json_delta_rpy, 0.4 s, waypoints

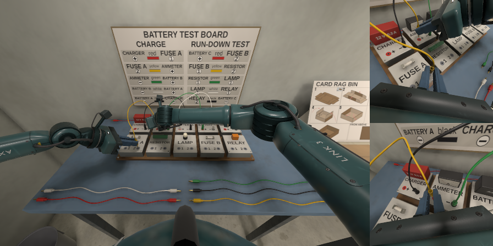R 596 143 96, 67 37 -64, 49 -87 0, 10. L 468 213 94, 48 -58 -65, -77 -63 -1, 10. Base. Head 0 38. Camera 115 0 469, 79 0 -62, 0 -100 0

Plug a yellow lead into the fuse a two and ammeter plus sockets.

{"right": {"position": {"x": 0.0, "y": -2.0, "z": -2.0}, "rotation": {"roll": -0.1, "pitch": 0.0, "yaw": 0.0}, "grip": 0.00}, "left": {"position": {"x": 0.0, "y": 2.0, "z": -2.0}, "rotation": {"roll": -0.1, "pitch": 0.1, "yaw": -0.1}, "grip": 0.00}, "base": {"forward": -0.6, "left": 0.1, "turn_left": 0.0}, "head": {"pan": 0.0, "tilt": -0.1}}
